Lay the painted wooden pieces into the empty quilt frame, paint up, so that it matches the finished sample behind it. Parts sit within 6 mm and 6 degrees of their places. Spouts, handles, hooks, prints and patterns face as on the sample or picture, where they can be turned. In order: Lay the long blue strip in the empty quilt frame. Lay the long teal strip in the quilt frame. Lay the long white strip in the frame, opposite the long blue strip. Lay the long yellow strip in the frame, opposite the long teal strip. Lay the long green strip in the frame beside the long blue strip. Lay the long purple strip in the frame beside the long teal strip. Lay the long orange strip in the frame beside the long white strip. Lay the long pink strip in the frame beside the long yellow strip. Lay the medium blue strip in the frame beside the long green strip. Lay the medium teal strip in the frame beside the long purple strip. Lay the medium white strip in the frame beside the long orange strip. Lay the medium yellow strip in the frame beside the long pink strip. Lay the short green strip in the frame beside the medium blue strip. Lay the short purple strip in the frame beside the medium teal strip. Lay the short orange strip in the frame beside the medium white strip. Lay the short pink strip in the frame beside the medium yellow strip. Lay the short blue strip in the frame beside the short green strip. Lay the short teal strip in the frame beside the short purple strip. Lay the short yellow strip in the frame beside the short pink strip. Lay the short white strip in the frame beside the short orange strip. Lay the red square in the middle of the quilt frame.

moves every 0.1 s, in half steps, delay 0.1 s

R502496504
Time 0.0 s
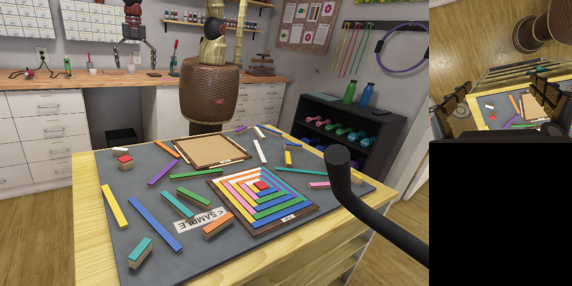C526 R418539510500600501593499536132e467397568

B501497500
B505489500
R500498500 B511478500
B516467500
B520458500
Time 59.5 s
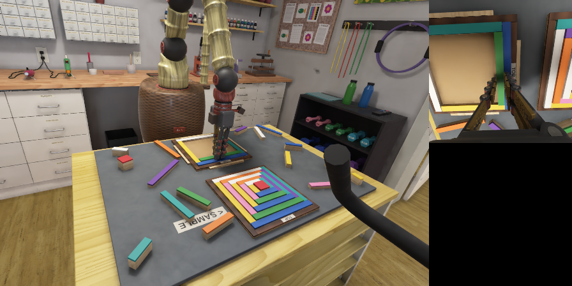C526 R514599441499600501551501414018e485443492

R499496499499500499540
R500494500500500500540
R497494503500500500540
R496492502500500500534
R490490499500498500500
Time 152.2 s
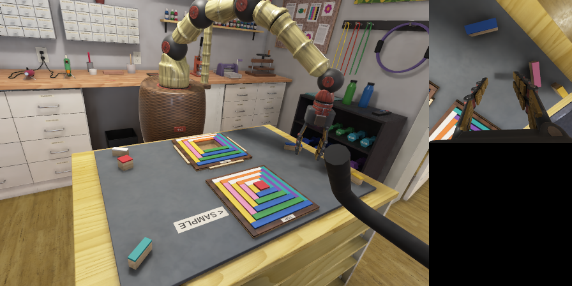C526 R606593445499600501597501476064e531471497

R588502476498480496500
R560500483498486496500
R532496492498492496500
R511496497
hold
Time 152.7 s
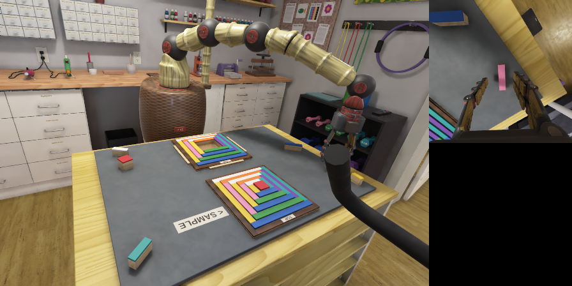C526 R627595440499600501600501492064e542494495

R496496502
R496496502500500500500
hold
R494498503
R494496503499500499460
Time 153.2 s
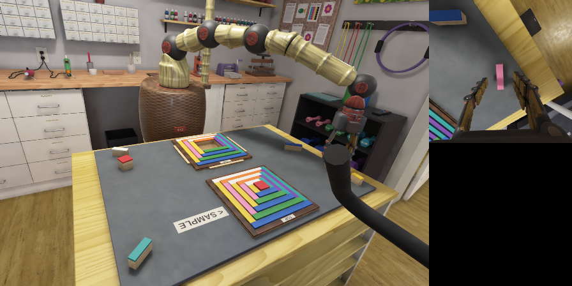C526 R628595439499600501600501492064e542496494

R494504503499500499460
R493518504501500499460
R493522504
R494512503500500500460
R496500502499500499460
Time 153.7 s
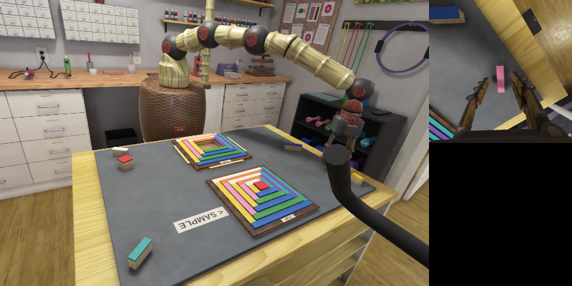C526 R628599439500600501600500492054e542497494

R494496503499500499467
R494494503
hold
hold
hold
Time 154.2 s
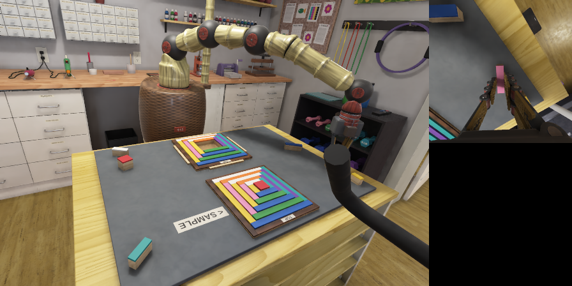C526 R628599439500600500600500492018e542497494

hold
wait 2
R494496503
hold
R493496504
hold
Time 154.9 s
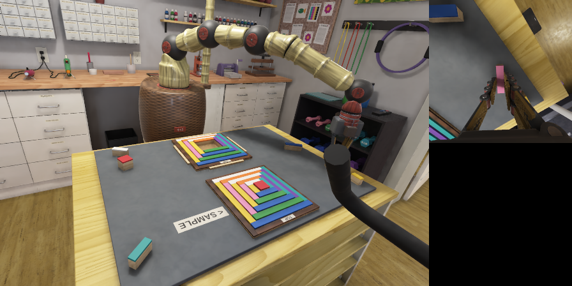C526 R628599439500600500600500492018e542497494

hold
R493488504
R489476503500498500500
R470456505500496500500
R448444509500494500500
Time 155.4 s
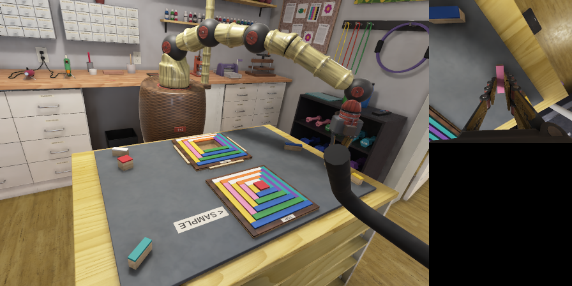C526 R627598440500600500600500493018e542494495

R423448512499490499500
R401464514497488500500
R383482516499486501500
R370492518499484501500
R362496518499482501500
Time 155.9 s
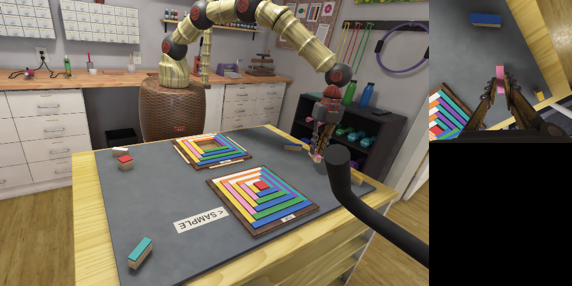C526 R606588443501600498600499502018e529467498

R359496519497482503500
R361494520497482503500
R361496520499480501500
R362496518499482501500
R360496517499482501500
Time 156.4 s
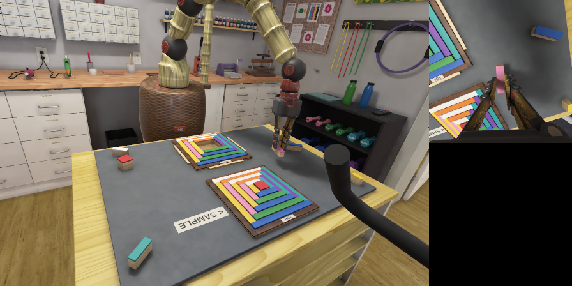C526 R570588447502600496598498519018e509447502

R362496518497482503500
R362496518497482503500
R361496520499482501500
R361496520499482501500
R362498518499482501500
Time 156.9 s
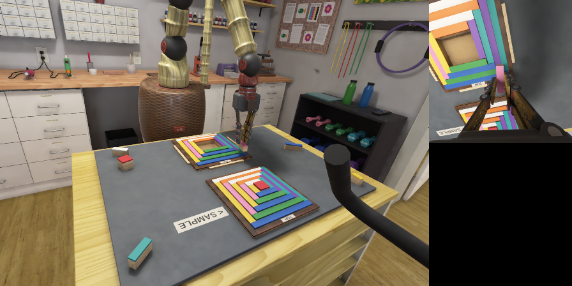C526 R534587452504600495594499535018e490435506

R366500517499482501500
R382500515499484501500
R401500512499488501500
R432500508497492503500
R459500506499494501500
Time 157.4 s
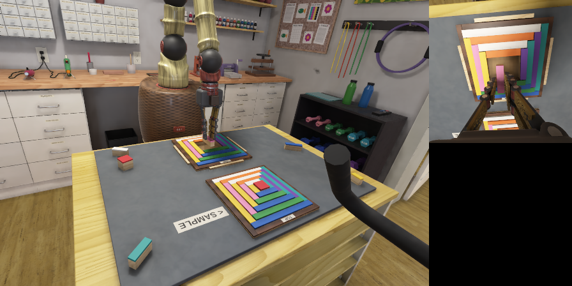C526 R502588456505600494587498548018e473429510

R483500501
R493498499
hold
hold
hold
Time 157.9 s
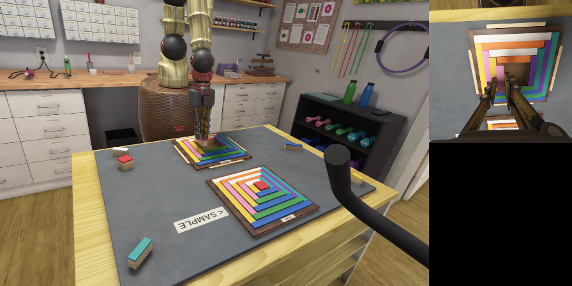C526 R497588457505600494586499551018e471429510

hold
hold
R500496500
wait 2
R497498500
hold
R499500501
R499508501
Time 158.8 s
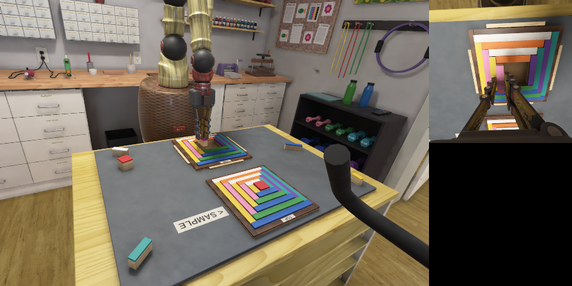C526 R497588457505600493586499551018e471429510

R499514501
R496510504
R496502504501500501500
R497500500509500505500
R500508497514500508500
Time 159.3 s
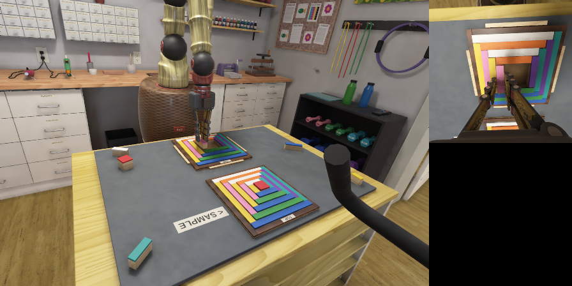C526 R497591457504600494586499551018e472430509

R501524496
R498528496
R494520497
R491506497
R494502500
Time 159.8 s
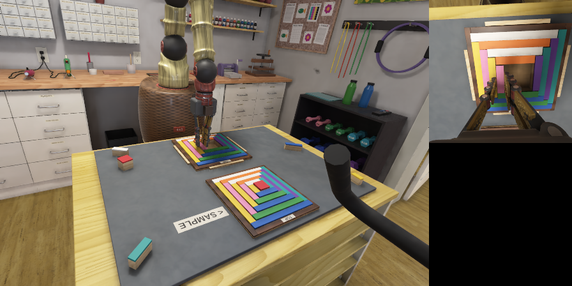C526 R497596456501600501586499551018e475435502

hold
hold
hold
hold
R499498501500500500540
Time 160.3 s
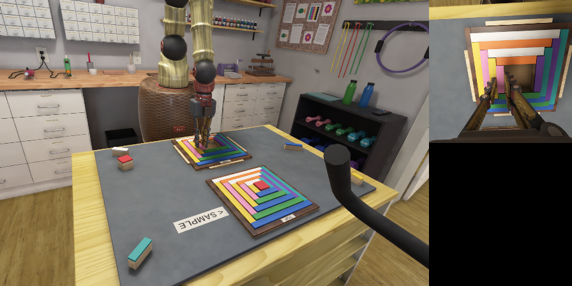C526 R497597456501600500586499550018e475435501

R499498501500500500540
R499496501500500500540
R496496502499500499540
R496496502499500499540
R496498502500500500534
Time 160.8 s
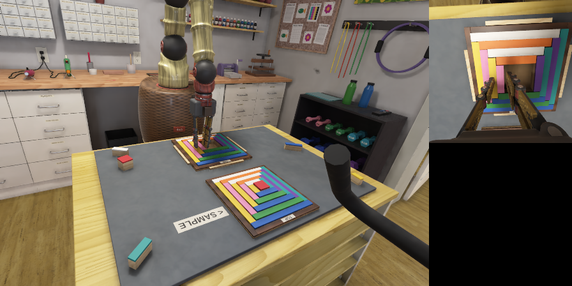C526 R497597456501600500586499550035e475435501

R499498501
hold
hold
hold
hold
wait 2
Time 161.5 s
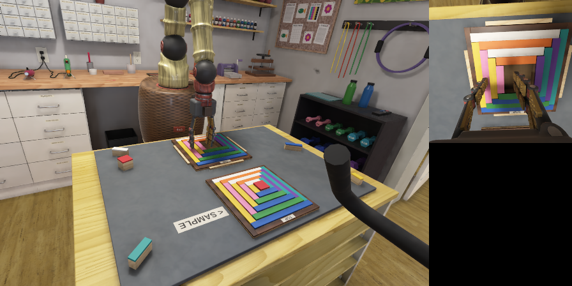C526 R497597456501600500586499550064e475435501

R497496500
R499494501
R500490503
R507488504500498500500
R524482506500492500500
R547480511500486500500
R573484516500480500500
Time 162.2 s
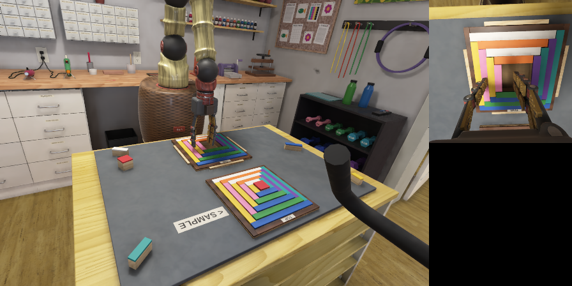C526 R499595456500600500585499552064e476434503

R594490523500476500500
R611494528501472499500
R621496529500468497500
R624498532500466497500
R625498530501466499500
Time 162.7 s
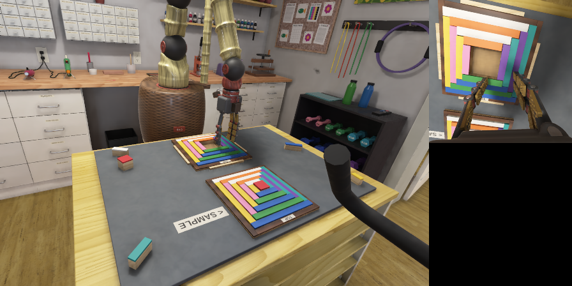C526 R525593462500600500571500571064e489435507

R625496530501468499500
R625496530500468497500
R624496529500468497500
R624496529501466499500
R624498529501466499500
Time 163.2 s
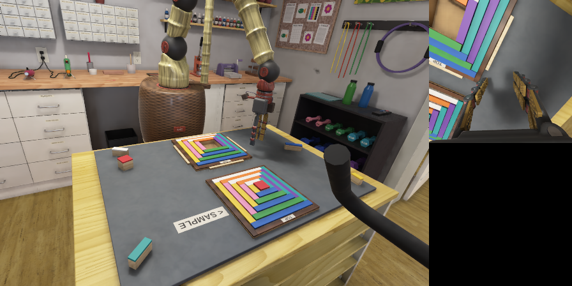C526 R558593469499600500547501588064e506441511

R624498529500466497500
R621496529500468497500
R610494526500472497500
R591496523500476497500
R567496516500482497500
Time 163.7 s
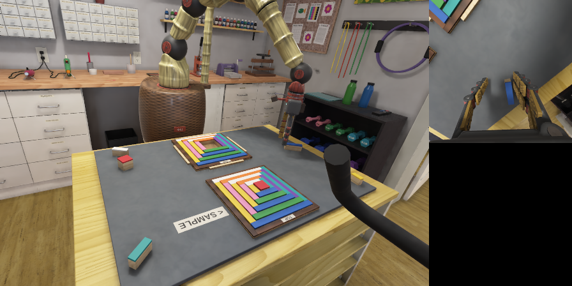C526 R591593477499600500519500598064e523451514

R540496510500488497500
R521494504500494497500
R506496503
hold
hold
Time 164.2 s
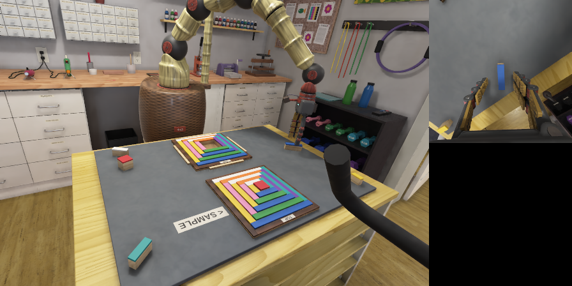C526 R602593479499600500509500600064e529456515

R497510503501500499460
R497522503501498499460
R497522503500498500460
R499510501
R497500503500502500460
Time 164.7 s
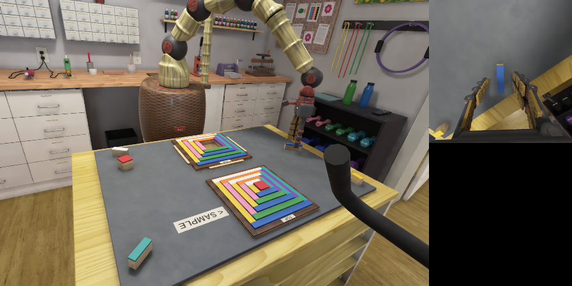C526 R602597479500600501508500600059e530458515

R496496502500502500461
hold
hold
hold
hold
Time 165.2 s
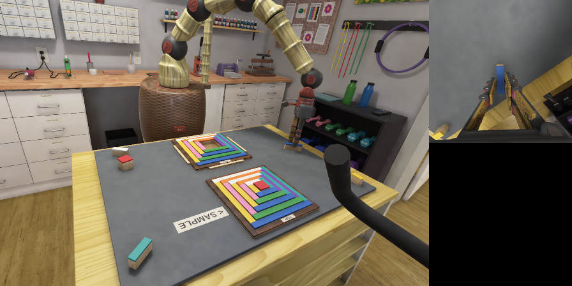C526 R602598479499600500509500600018e530458515

hold
R499496501500500500494
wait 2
R496496502
R496494502
R494486500
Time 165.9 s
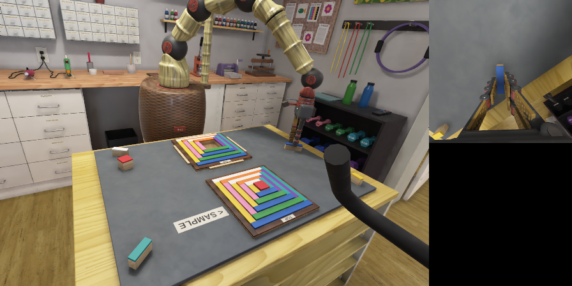C526 R602598479499600500509500600018e530458515

R492476500499498499500
R476460497499494499500
R456450491501492499500
R429452482501488499500
R406466477501482499500
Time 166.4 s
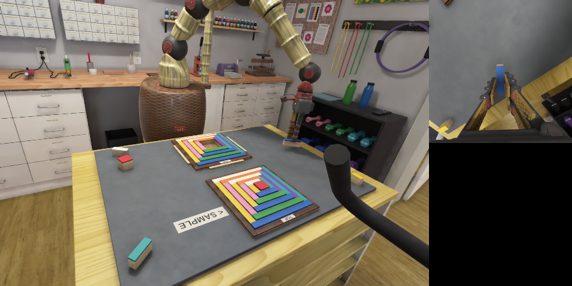C526 R597591478501600500506500600018e525452515

R387484474499478499500
R379492468499476499500
R373498469500476500500
R373496469501476499500
R372496470501476499500
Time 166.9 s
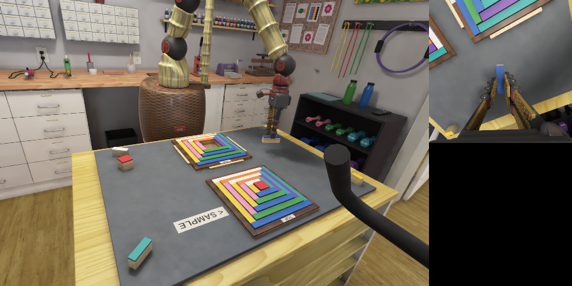C526 R569587471503600501486500599018e508440513

R370496469500476500500
R372496467500476500500
R373496469500476500500
R376498468500476500500
R379500471500476500500
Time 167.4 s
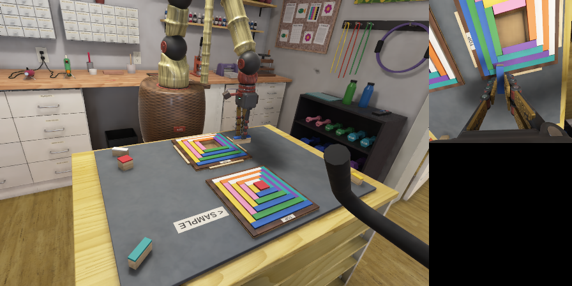C526 R536586462506600503465499594018e489433509

R397500475501480499500
R419500478500484500500
R446502488499490501500
R469500492499494501500
R487498496
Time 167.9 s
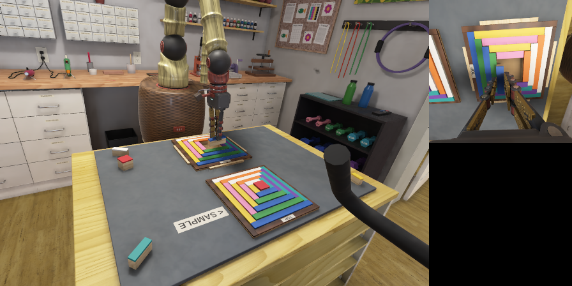C526 R512587456507600504450500587018e478432506

hold
hold
hold
R496504502
R494512500
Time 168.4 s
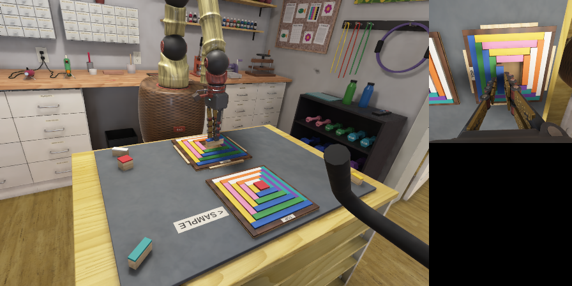C526 R510588456506600504449500586018e477432506

R491512497
R491504497
R496502502496500507500
R502506504492500514500
R504518507493500513500
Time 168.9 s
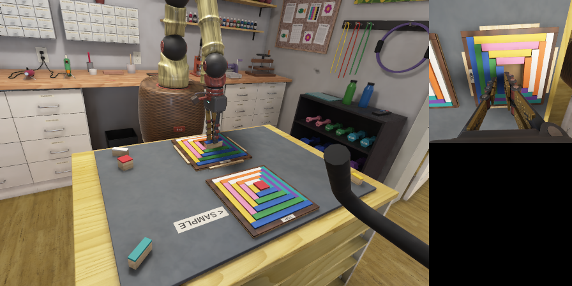C526 R509590455505600503449500586018e478433504

R504526504
R501522499
R500512497499500499500
hold
R499500501
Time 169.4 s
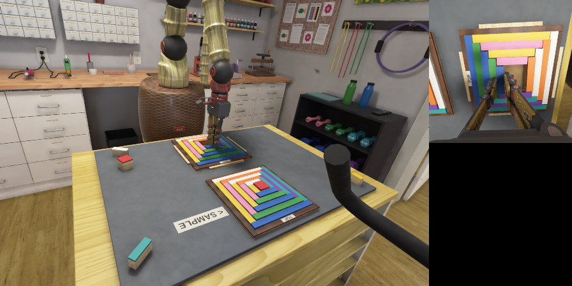C526 R511596455499600501449499586018e482436502

hold
hold
hold
R499498501500500500517
R499496501
hold
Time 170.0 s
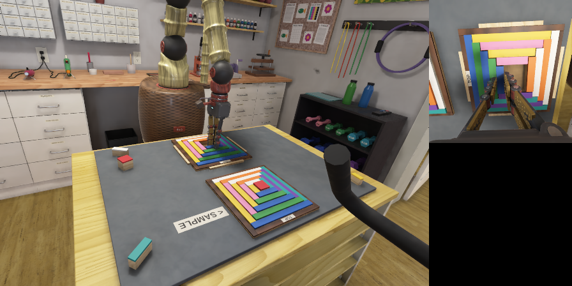C526 R511596455499600500449499586018e482437502

R497496500
hold
hold
hold
hold
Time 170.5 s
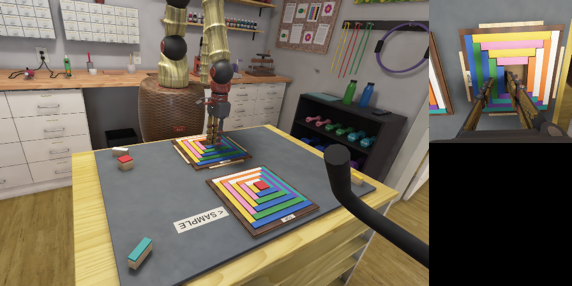C526 R511596455499600500449500586035e482437502

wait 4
R497494500
R496488499
R493480487500498500500
R488472469500496500500
R480472443499492501500
R472478416497486503500
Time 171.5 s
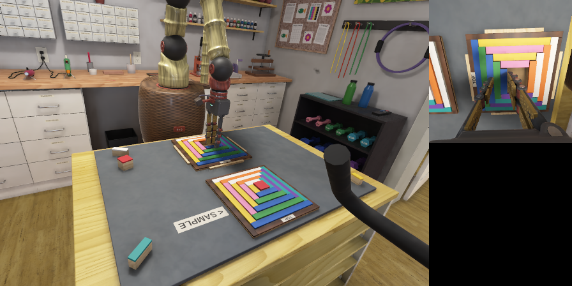C526 R509592451499600500448499585035e481435502

R466488396497482503500
R461494381497482503500
R459496374497480503500
R459496371496480504500
R458496373494480503500
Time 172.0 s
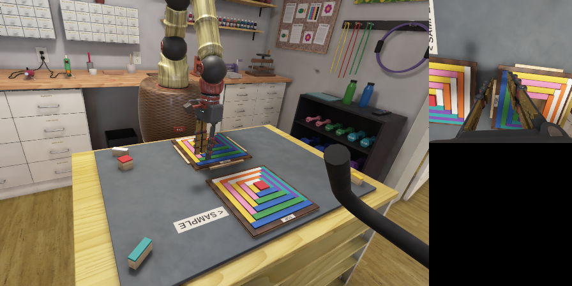C526 R501590421497600499434499575035e477441489

R458496373494480503500
R458496373494480503500
R459496371494480503500
R461496372494478503500
R461496372494478503500
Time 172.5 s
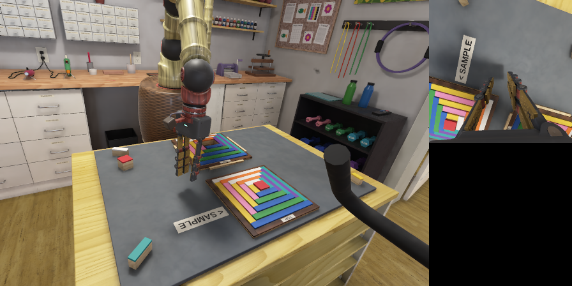C526 R490590387495600495422499562035e473453472

R459496374493480502500
R459496374493480502500
R461498375493480502500
R465502382493482502500
R468504393493482502500
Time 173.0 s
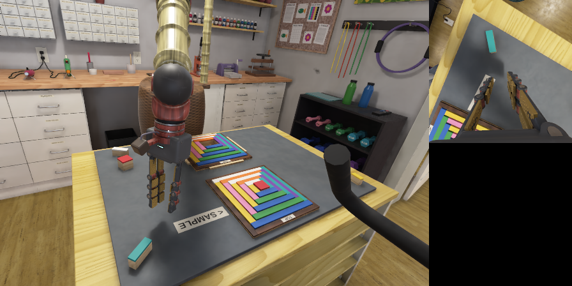C526 R480591353495600491411500546035e468474455

R473506409494484503500
R478506430496488502500
R489506456494492500500
R495500479
R500494497
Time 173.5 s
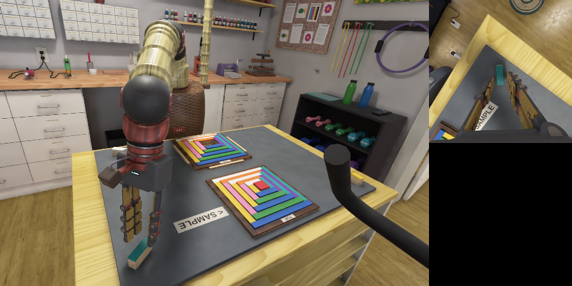C526 R474593332495599488407500536035e464501444

hold
hold
hold
R502496507500500500500
R500496508
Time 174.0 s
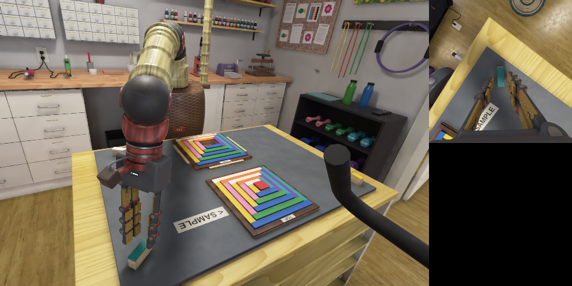C526 R474593332495599488407500536035e464503444

R500508508
R499524510
R500526511
R499514510
R500502508
